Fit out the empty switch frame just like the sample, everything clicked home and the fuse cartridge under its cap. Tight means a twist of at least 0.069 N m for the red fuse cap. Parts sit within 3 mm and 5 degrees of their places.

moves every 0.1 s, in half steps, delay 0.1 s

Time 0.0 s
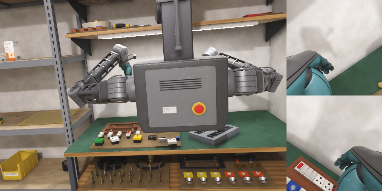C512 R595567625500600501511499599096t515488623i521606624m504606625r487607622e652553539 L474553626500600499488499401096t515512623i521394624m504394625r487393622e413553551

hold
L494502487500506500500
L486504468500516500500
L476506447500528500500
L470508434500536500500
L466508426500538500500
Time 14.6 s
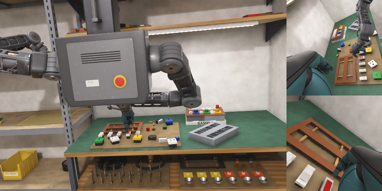C512 R468614580499600499512501599033t515512625i515578625m506543574r491540566e556566543 L379528577499600500408499461096t515512623i521394624m504394625r487393622e326493487

hold
hold
R501514504500498500500
R501528507
R501536504
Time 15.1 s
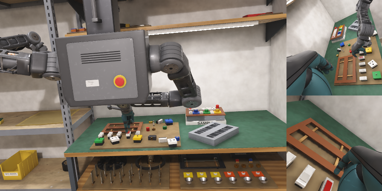C512 R468616581500600499511501599037t515511625i515583625m506544575r490540566e556567543 L379528577499600500408499461096t515512623i521394624m504394625r487393622e326493487

R500532500
R499520498
hold
hold
Rt500506500i500494500
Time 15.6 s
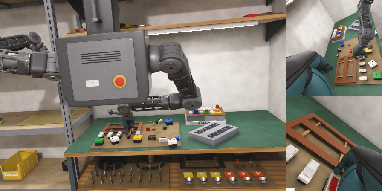C512 R468621581499600499511501599037t515511625i515583625m506544575r490540566e556568541 L379528577499600500408499461096t515512623i521394624m504394625r487393622e326493487

Rt500504499i501495500m500500499
Rt501519497i502481498m500500497r500500498
Rt500504500i500495500m500500499r500500499
Rt500499500i499500500m500500501
Rt501517497i502483496m500500499r500500499
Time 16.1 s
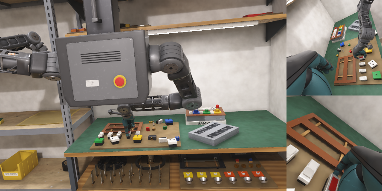C512 R468621581499600499511501599026t515518624i515575625m506544573r490540565e556568541 L379528577499600500408499461096t515512623i521394624m504394625r487393622e326493487

Rt503535490i505467489m500500497r500500497
Rt504544483i506458482
R501496502t504542484i504460483m500500497r500500497
R501478502i502460483m500500497r500500497
R504456499500498500500t506538486i503462485m500500497e508484512
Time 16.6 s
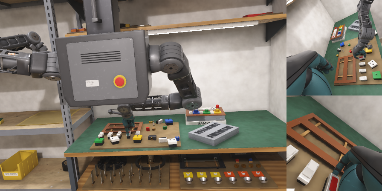C512 R468619581499600500511501599023t514520624i517573625m506544569r490540561e556567542 L379528577499600500408499461096t515512623i521394624m504394625r487393622e326493487

R520440496500494500500t506532490i503467489m500500497r500501497e526474512
R542434493500490500500t505526493i502474493m500500497r500501497e551466501
R573454487500484500500t504520495i502479495m500500497e582460480
R595480485500480500500t501515497i503484497m500500497r500501498e607452456
R607496480500478500500t499510498i502488498e616446438
